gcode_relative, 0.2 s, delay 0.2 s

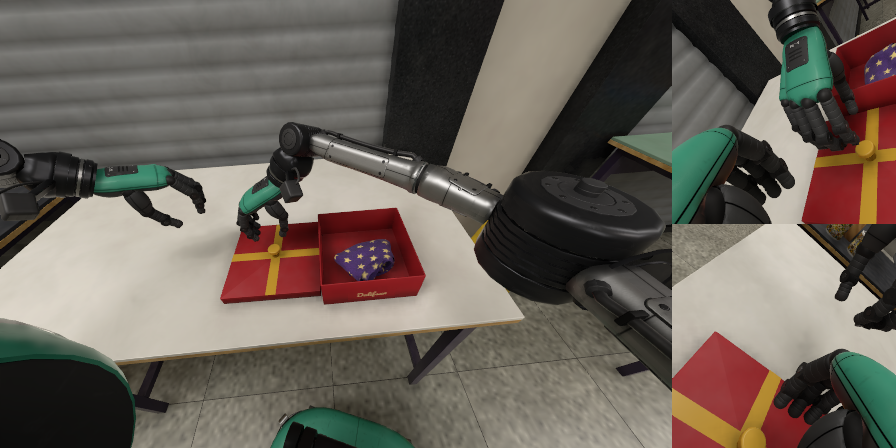R 427 264 927, 0 0 -100, -33 95 0, 42, tips 15 18 124, 21 75 126, 4 76 125, -13 77 121, -28 78 109. L 387 407 991, 19 -17 -97, -76 60 -25, 34, tips 15 -22 125, 21 -71 125, 4 -71 125, -12 -71 122, -28 -73 109. Base. Head 15 37. Camera 145 23 1283, 68 21 -71, 26 -97 -4

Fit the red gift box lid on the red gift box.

T1 G91 G1 X0.0 Y-0.1 Z-3.8 A0.0 B0.0 C0.0 S42.4
T2 G91 G1 X0.0 Y0.0 Z0.0 A0.0 B0.0 C0.0 S34.0
